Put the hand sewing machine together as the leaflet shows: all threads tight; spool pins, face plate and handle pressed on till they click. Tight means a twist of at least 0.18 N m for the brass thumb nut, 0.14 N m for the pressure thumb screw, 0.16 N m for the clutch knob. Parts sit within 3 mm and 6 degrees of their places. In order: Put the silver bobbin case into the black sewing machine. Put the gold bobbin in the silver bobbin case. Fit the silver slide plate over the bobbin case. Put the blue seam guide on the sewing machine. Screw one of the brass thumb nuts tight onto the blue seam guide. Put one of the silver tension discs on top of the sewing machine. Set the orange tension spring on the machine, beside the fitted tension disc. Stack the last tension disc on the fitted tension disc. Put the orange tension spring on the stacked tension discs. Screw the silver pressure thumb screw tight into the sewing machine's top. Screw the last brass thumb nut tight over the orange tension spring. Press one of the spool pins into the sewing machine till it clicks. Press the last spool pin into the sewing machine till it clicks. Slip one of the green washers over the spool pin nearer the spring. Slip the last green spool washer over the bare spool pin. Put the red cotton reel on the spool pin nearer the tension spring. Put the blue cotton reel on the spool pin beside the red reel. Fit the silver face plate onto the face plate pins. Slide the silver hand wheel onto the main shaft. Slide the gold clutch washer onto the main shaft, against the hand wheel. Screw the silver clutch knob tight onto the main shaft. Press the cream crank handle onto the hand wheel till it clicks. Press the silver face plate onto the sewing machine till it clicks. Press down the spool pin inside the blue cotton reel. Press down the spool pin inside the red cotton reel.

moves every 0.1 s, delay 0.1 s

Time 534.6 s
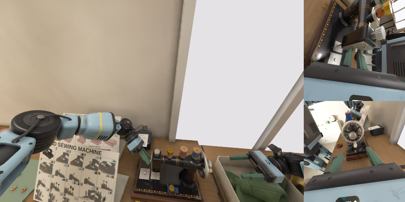C526 R597617318403523509509500600070e644562249 L500624326562560450491442419015e419553306

hold
L521504495
L523504494501500500500
hold
hold
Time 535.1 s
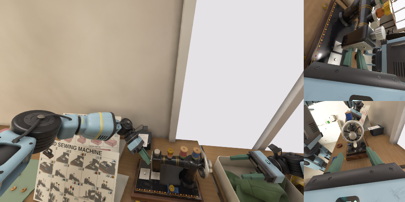C526 R597617318403523509509500600070e644562249 L501623326561561450491443419015e420552307

L522505494
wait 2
L518504495
L515503496500500500500
R504501500 L511502498
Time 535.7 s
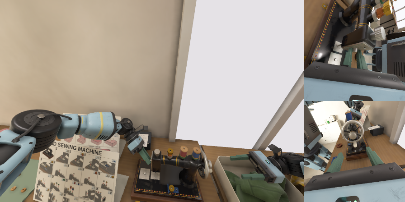C526 R597617318403523509509500600070e644562249 L500623326561561450491443418015e419552306

L507501499
L504500500
L501499501
L500499501
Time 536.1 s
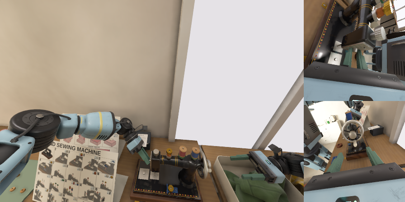C526 R596617318403522509509500600070e643562249 L499623326561562450491443418015e417552306

hold
hold
L500499501500500500515
L500498501501500500540
L494493501501500500540
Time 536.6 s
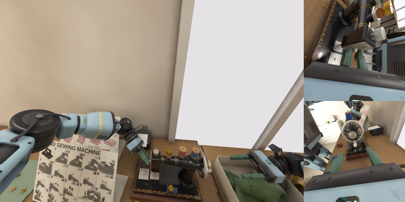C526 R596617318403522509509500600070e643562249 L499623326561562451491444418030e417551306

L487488501500501500530
L484473501
L486459501e485473493
L484449502e484467490
